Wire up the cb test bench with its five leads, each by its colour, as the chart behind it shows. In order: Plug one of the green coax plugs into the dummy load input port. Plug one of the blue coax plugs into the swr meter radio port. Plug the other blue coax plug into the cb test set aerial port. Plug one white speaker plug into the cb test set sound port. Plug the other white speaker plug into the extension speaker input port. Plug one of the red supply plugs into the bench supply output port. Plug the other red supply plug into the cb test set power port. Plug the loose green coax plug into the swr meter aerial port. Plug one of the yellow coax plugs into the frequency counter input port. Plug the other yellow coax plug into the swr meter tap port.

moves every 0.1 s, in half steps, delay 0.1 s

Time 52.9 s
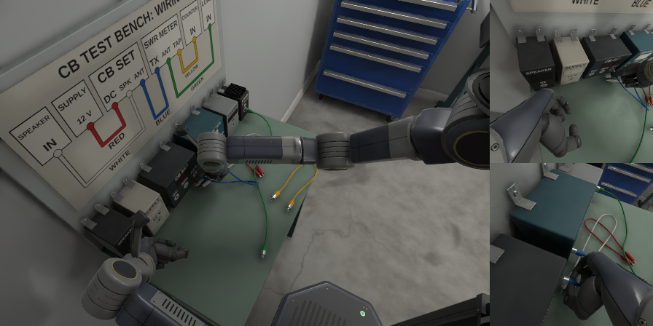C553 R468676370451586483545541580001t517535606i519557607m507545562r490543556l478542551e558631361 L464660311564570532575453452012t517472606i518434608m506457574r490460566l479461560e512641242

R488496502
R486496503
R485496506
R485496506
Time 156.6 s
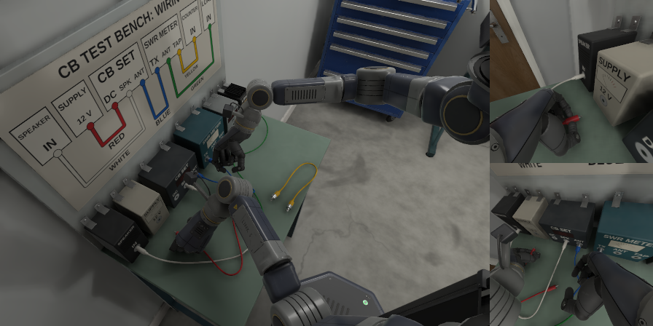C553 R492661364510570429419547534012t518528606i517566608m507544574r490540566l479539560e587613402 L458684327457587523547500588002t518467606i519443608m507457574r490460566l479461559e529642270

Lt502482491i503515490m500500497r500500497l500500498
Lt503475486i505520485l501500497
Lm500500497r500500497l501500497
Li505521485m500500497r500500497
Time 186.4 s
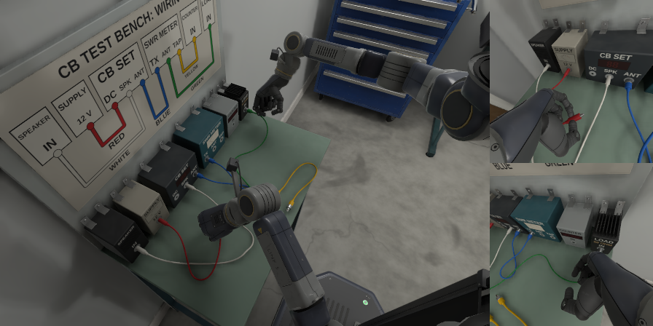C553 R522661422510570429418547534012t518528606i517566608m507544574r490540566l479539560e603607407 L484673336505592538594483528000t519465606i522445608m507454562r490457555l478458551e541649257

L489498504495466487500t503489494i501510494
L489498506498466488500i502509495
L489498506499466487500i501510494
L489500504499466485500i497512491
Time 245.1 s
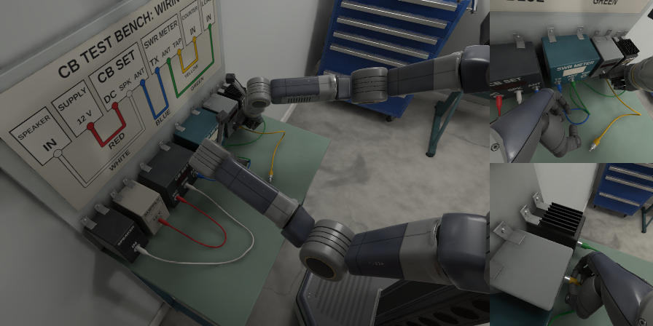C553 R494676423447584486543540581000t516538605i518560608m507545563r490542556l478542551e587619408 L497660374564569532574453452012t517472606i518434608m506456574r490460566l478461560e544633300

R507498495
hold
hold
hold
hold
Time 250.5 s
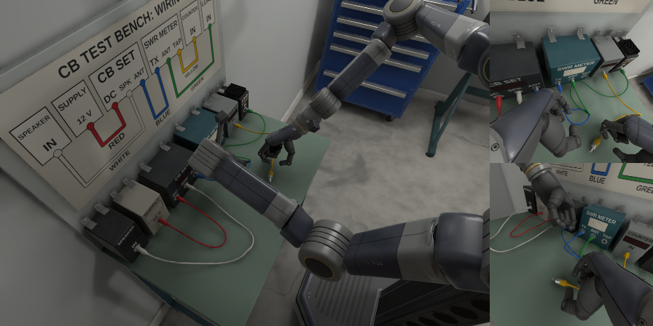C553 R526675382492589455401500517012t517527606i517566608m507544574r490540566l479539559e609587440 L497661375565569532574453452012t517472606i518434608m506456574r490460566l478461560e544634300

hold
R503498497500500500500
hold
R500500496
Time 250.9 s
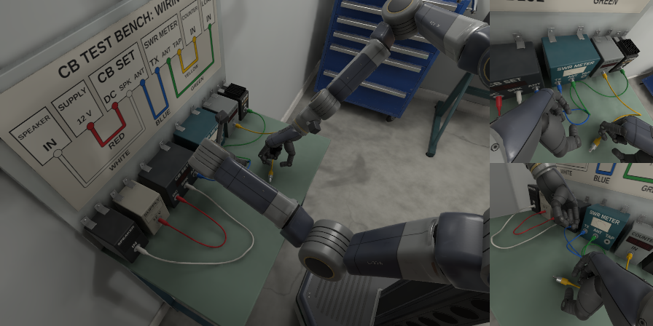C553 R526675382493589455401500515012t517527606i517566608m507544574r490540566l479539559e607587440 L497661375565569532574453452012t517472606i518434608m506456574r490460566l478461560e544634300

R491512488500502500500
R484524480
R485528478500502500500
R490528485
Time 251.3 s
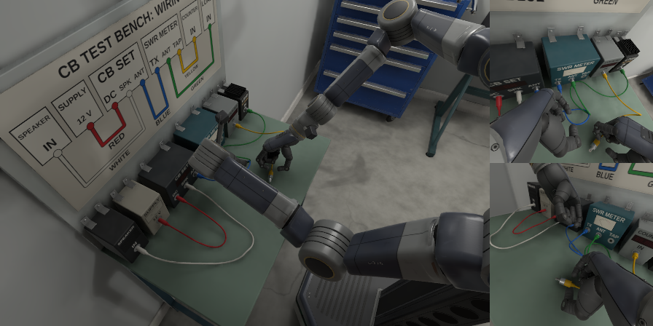C553 R524679379493589455401500516012t517527606i517566608m507544574r490540566l479539559e606590439 L497661375565569532574453452012t517472606i518434608m506456574r490460566l478461560e544634300

R496526491500502500500
R500522496
R502512499
hold
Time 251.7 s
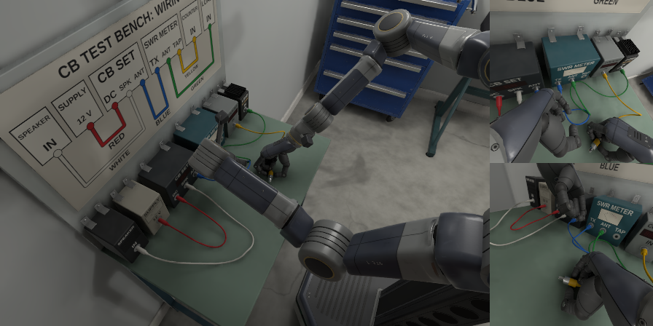C553 R522684377492589455401500517012t518527606i518566607m507544574r490540566l479539559e605597436 L497661375564569532574453452012t517472606i518434608m506456574r490460566l478461560e544633300

R502504499502500499500
hold
hold
hold
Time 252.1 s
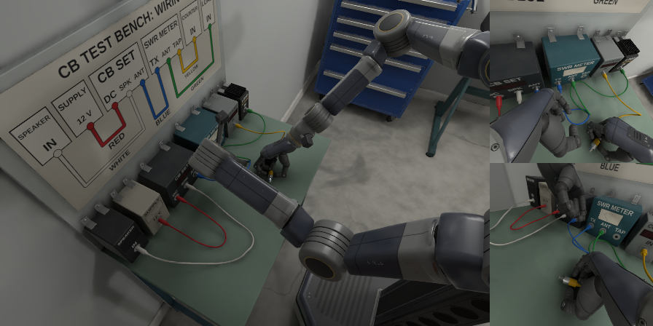C553 R522684377493589455401500517012t518527606i518566607m507544574r490540566l479539559e605597436 L497661375564569532574453452012t517472606i518434608m506456574r490460566l478461560e544633300

R504500499t499504500i500497500
R502496499i500496500
Rt500504500i501495500
Rt500503500i500495500
Ri500495500
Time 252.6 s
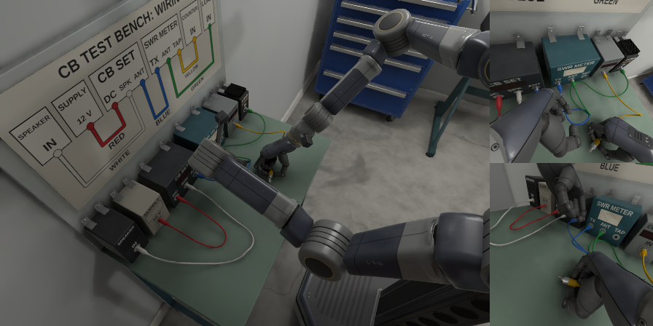C553 R522684378493589456401500517007t517531606i518562608m507544574r490540566l479539559e605597436 L497661375565569532574453452012t517472606i518434608m506456574r490460566l478461560e544633300

Rt500502500i500495500
Rt500502500i500498500
Rt501503498i501496498
Rt502512493i503488492m500500498r500501498l500500498
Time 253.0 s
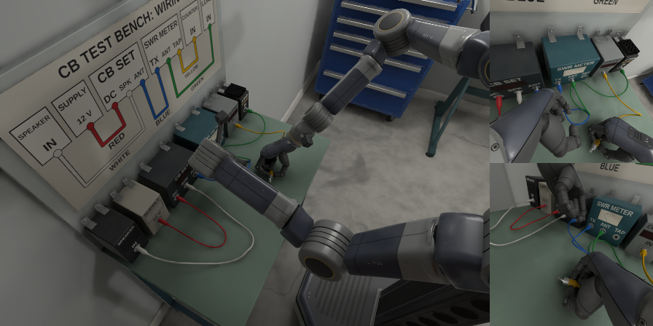C553 R522684377493589456401500517003t517533607i518558608m507544574r490540566l479539559e605597437 L497661375564569532574453452012t517472606i518434608m506456574r490460566l478461560e544634300

R503498497t503520487i505481486m500500497r500500497
R503488497t503522486i503480485m500500497l501500497
R502478499t503524485i501478484m500500497r500500497
R502474499i504478485m500500497r500500497l501501498
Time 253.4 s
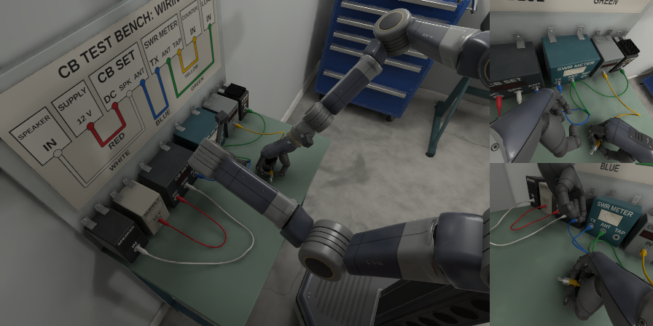C553 R523683377493589456401500517001t517534606i520557607m507544572r490540563l479539557e605596437 L497661375565569532574453452012t517472606i518434608m506456574r490460566l478461560e544634300

R501474497t503521487i504479486m500500497l500500498
R501474497t502517490i503483489m500500497r500500497l500500498
R502478499t502513492i503487492m500500497l500500498
R501486497t502510494i502489494m500500497r500501497l500501498
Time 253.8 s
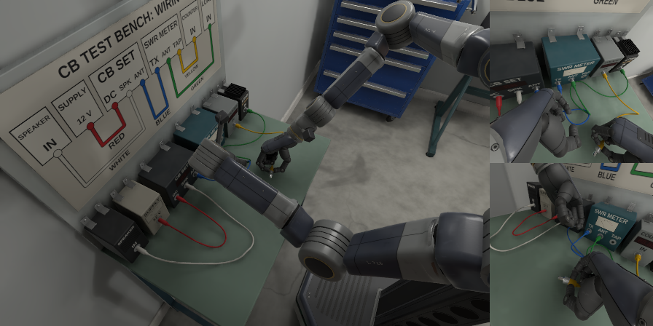C553 R522677377493589456401500517001t518535606i519557608m507544568r490540560l479540555e605592438 L497661375565569532574453452012t517472606i518434608m506456574r490460566l478461560e544634300

Rm500500497r500501497l500501498
Rt501511494m500500497l500501498
hold
Rt501512494i501488493m500501499r499501499l500501499
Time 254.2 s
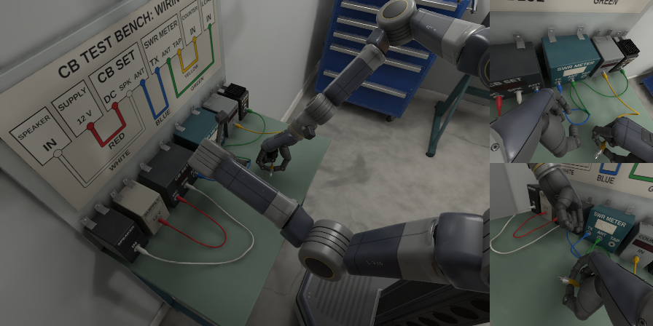C553 R522676377493589455401500517001t519534606i520557608m507544564r490541557l479541552e604590438 L497661375565569532574453452012t517472606i518434608m506456574r490460566l478461560e544634300

hold
Rr499502500
Rt501512493r500502500
hold
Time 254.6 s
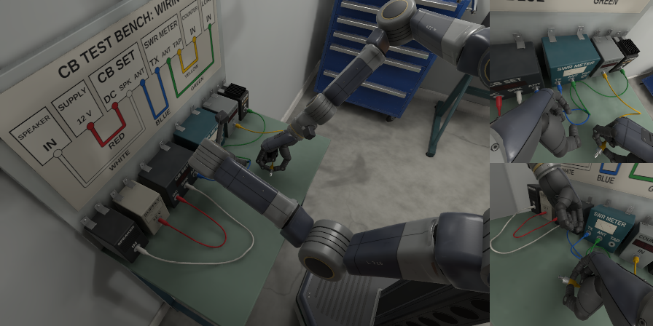C553 R522676377493589456401500517001t518534606i518557608m507545563r490542556l478542551e604590438 L497661375565569532574453452012t517472606i518434608m506456574r490460566l478461560e544634300

Rt501513493i503487492
R502498499t501514492
R501492502499508498500i503486491e497498499
R497486503500516496500t501515492
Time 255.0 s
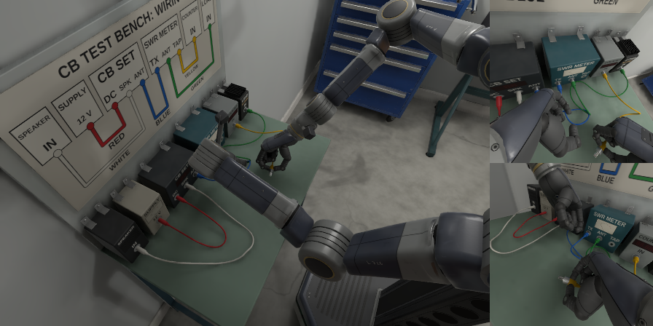C553 R522676378493589456402501517001t518534606i518557608m507545563r490543556l478542551e604590438 L497661375565569532574453452012t517472606i518434608m506456574r490460566l478461560e544634300

R492480507500524494500
R489478511502530493500t501516491i503485490
R489480511501534491500t502516491i503484490e494508496
R489484511498534490500t502517490i503484489
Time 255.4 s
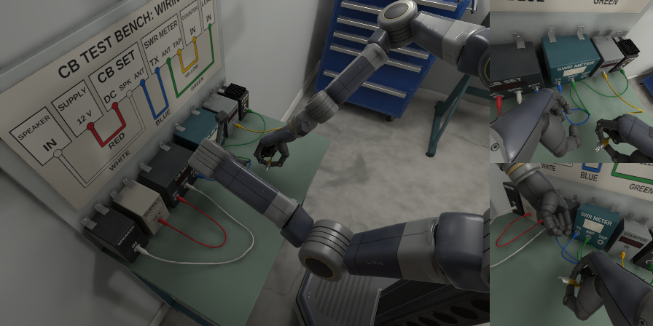C553 R520672380489590458407505536001t518534606i519557608m507545563r490543556l478542551e606592438 L497661375565569532574453452012t517472606i518434608m506456574r490460566l478461560e544633300

R487486511498534490500
R487488511498536490500
R489490511496536491500
R490492512496534491500e478504487
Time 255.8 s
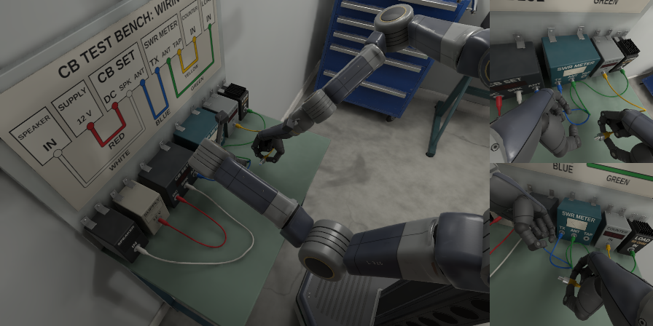C553 R517669383485590459421513559001t518534606i519557608m507545563r490543556l478542551e603594437 L497661375565569532574453452012t517472606i518434608m506456574r490460566l478461560e544633300

R488492513496534491500e475502486
R487492511495536491500e475502486
R487496511495536491500
R487496511495534493500
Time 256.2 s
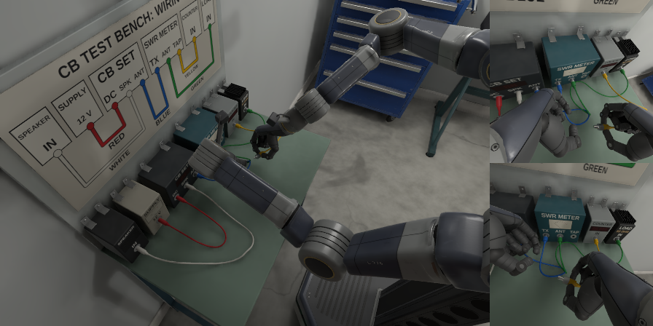C553 R514668386480590461440521578001t518534606i519557608m507545563r490543556l478542551e599595434 L497661375565569532574453452012t517472606i518434608m506456574r490460566l478461560e544633300

R488498513495534493500
R486500514493536492500
R485500512492536495500e478506483
R486500514492534495500e478504483
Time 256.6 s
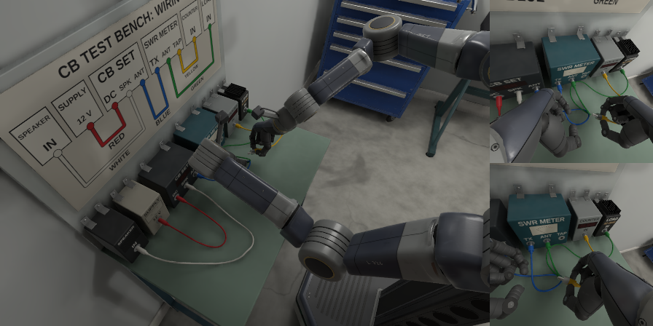C553 R510668389475589462464528589001t518534606i519557608m507545563r490543556l478542551e594597430 L497661375565569532574453452012t517472606i518434608m506456574r490460566l478461560e544633300

R484500515492534495500e478504483
R483502513492534495500
R482504515492536497500
R482506515490536497500
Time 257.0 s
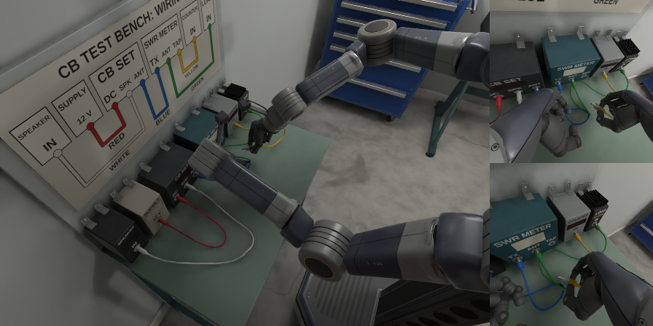C553 R506668392469588464490535593001t518534606i519557608m507545563r490543556l478542551e590598427 L497661374565569532574453452012t517472606i518434608m506456574r490460566l478461560e544634300

R480508516490534497500
R479508519491534499500
R477510519491536499500e478506476
R475514518489536500500e475504473
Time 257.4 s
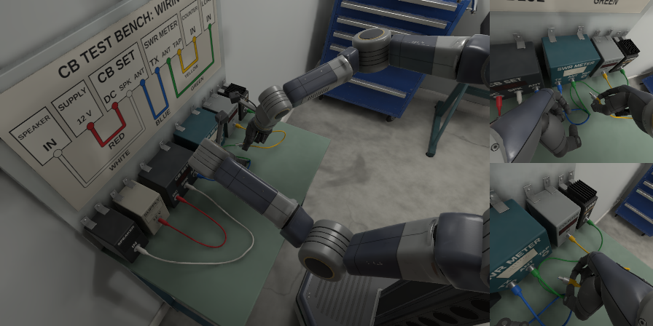C553 R501670396461586467515542590001t518534606i519557608m507545563r490543556l478542551e587601422 L497661374564569532574453452012t517472606i518434608m506456574r490460566l478461560e544633300

R471516520490534502500
R469518520490532502500
R475518518494526502500
R482514513496518501500
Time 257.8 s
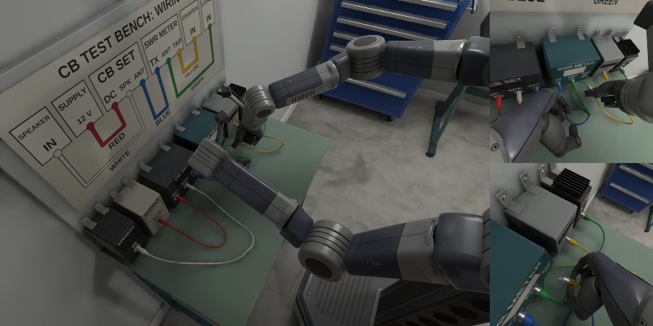C553 R494674401453583471536548580001t518534606i519557608m507545563r490543556l478542551e582602416 L497661374564569532574453452012t517472606i518434608m506456574r490460566l478461560e544634300

R489506506
hold
hold
R504498500
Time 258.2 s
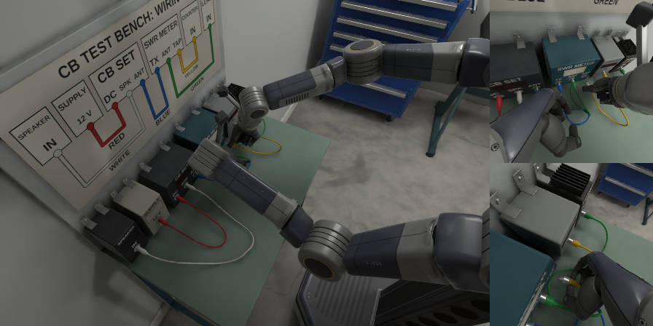C553 R491676402451583473540549577001t518534606i519557608m507545563r490543556l478542551e579603413 L497661374565569532574453452012t517472606i518434608m506456574r490460566l478461560e544634300

R503498501
R498500505500502500500
R490498508501502502500
R488498509
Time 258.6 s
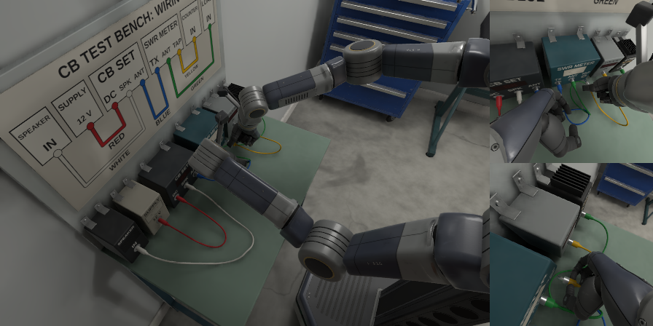C553 R491676403451583473541549577001t518534606i519557608m507545563r490543556l478542551e579603413 L497661374565569532574453452012t517472606i518434608m506456574r490460566l478461560e544634300

R492498507
R493498505
R495498504
R494498502
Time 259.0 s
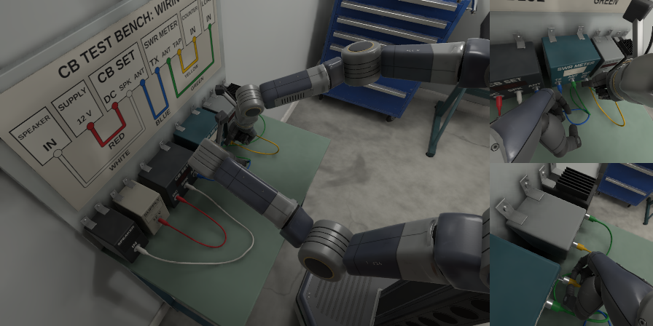C553 R488676405450582473541549577001t518534606i519557608m507545563r490543556l478542551e578603411 L497661374565569532574453452012t517472606i518434608m506456574r490460566l478461560e544634300

R494498502
Rt502518490i503483488
Rt503520488i504481486
Rt503522486i504479484
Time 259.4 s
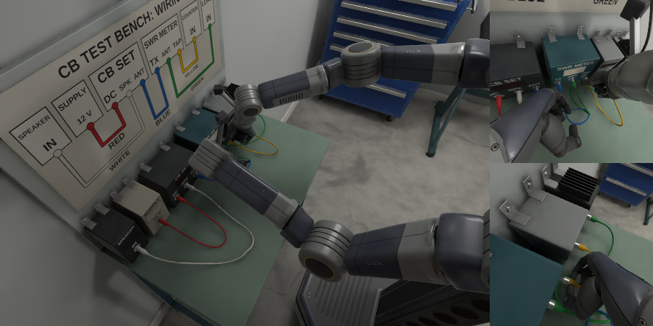C553 R487676405450583473541549577001t518534606i519557608m507545563r490543556l478542551e577603409 L497661374565569532574453452012t517472606i518434608m506456574r490460566l478461560e544634300

Rt504523485i505478483
hold
R499498503
R496500501
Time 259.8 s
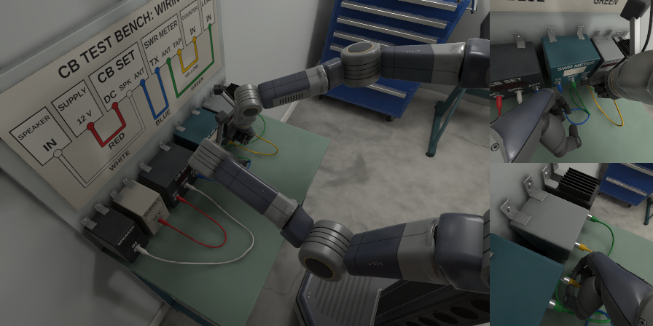C553 R487676405450582473541549577001t518534606i519557608m507545563r490543556l478542551e577603409 L497661374565569532574453452012t517472606i518434608m506456574r490460566l478461560e544634300

R494500502
R493498503
R491496505
R489496506
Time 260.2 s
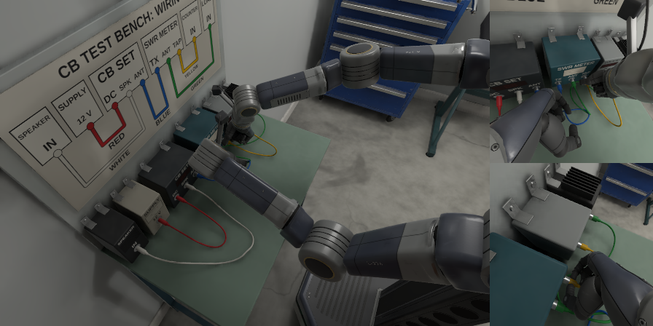C553 R486676405450583473541549577001t518535606i519557608m507545563r490543556l478542551e576603408 L497661374564569532574453452012t517472606i518434608m506456574r490460566l478461560e544634300

R488496507
R486494508
R484496508
R485496506
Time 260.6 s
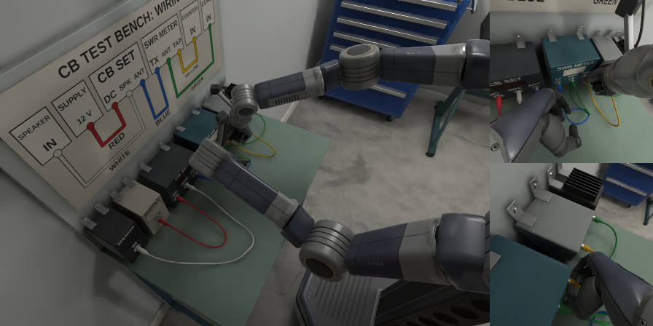C553 R485676406451583473541549577001t518535606i518557608m507545563r490543556l478542551e574602406 L497660374564569532574453452012t517472606i518434608m506456574r490460566l478461560e544633300

hold
hold
hold
R493496505
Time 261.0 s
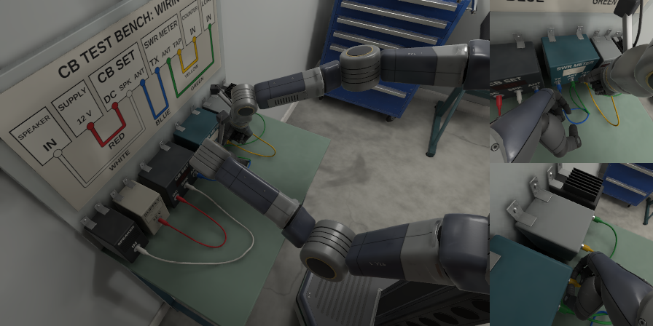C553 R485676406451583473541549577001t518535606i518557608m507545563r490543556l478542551e574602405 L497660374564570532574453452012t517472606i518434608m506456574r490460566l478461560e544633300

R499496503
R504498500
R510498498
hold
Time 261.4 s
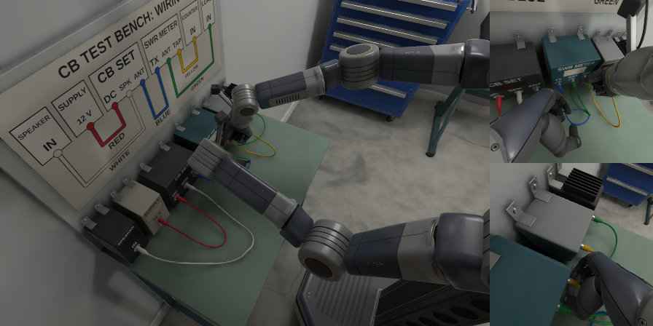C553 R485676406450582473541550577001t518535606i519557608m507545563r490543556l478542551e575603407 L496661375565569532574453452012t517472606i518434608m506456574r490460566l478461560e544633300

hold
hold
R503498497t501513493i503488493 L504494494t500508500i499492499
R499498498t499500500i500499500 L505490492t498515505i497484505
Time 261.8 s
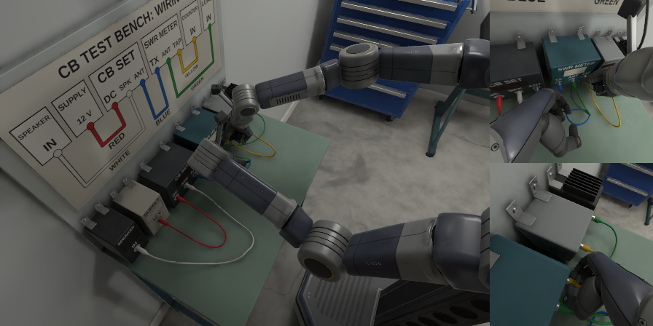C553 R485676406450582473541549577001t519535606i519557608m507545563r490543556l478542551e576603408 L497661374565569532574453452012t517472606i518434608m506456574r490460566l478461560e544634300

R499498498t500498500i500501500 L506488489t498514506i498484506
Rt500497501i500502500 L507486485t498511506
Rt501496499i500503499 L506482483t498505503
R501496497t500494500i499507499m500499503r500499502l500499501 L506478481
